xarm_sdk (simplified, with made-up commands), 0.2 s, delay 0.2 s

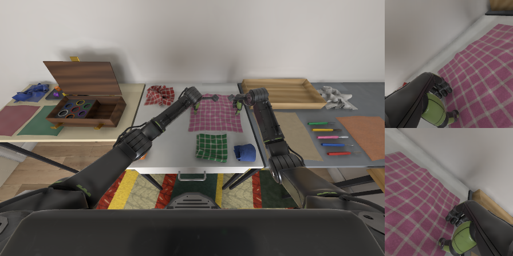R 620 -261 801, 1 0 -100, 100 0 1, 40, tips 15 20 124, 21 74 125, 4 75 125, -12 75 122, -27 77 109. L 623 -19 801, 2 0 -100, -100 1 -2, 40, tips 15 -19 124, 21 -75 125, 4 -74 125, -13 -75 122, -28 -77 109. Base. Head 0 55. Camera 96 -2 1363, 57 0 -82, 0 -100 0
right.set_servo_cartesian([620.1, -260.5, 801.1, 179.4, -0.1, 89.8])
right.set_gripper_position(353)
right.move_thumb(15.0, 19.5, 124.4)
right.move_index(20.8, 74.2, 125.4)
right.move_middle(3.7, 74.8, 125.1)
right.move_ring(-12.4, 74.6, 121.9)
right.move_little(-27.3, 76.6, 109.3)
left.set_servo_cartesian([623.3, -19.2, 800.6, -178.8, 0.2, -90.3])
left.set_gripper_position(354)
left.move_thumb(15.0, -19.4, 124.4)
left.move_index(20.9, -74.7, 125.4)
left.move_middle(3.9, -74.1, 125.1)
left.move_ring(-12.7, -75.4, 122.0)
left.move_little(-27.8, -77.0, 109.2)
base.move(0.0, 0.0, 0.0)
head.move(-0.1, 55.0)

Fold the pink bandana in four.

right.set_servo_cartesian([620.0, -260.3, 798.3, 179.3, -0.1, 89.8])
right.set_gripper_position(350)
right.move_thumb(15.3, 19.8, 124.4)
right.move_index(20.8, 73.6, 125.3)
right.move_middle(3.7, 74.1, 125.0)
right.move_ring(-12.5, 74.5, 121.9)
left.set_servo_cartesian([623.2, -19.5, 796.6, -178.8, 0.2, -90.4])
left.set_gripper_position(357)
left.move_thumb(15.1, -19.6, 124.4)
left.move_index(20.9, -74.8, 125.3)
left.move_middle(3.9, -74.0, 125.1)
left.move_ring(-12.7, -75.2, 121.9)
left.move_little(-27.0, -77.2, 109.4)
head.move(-0.3, 55.1)
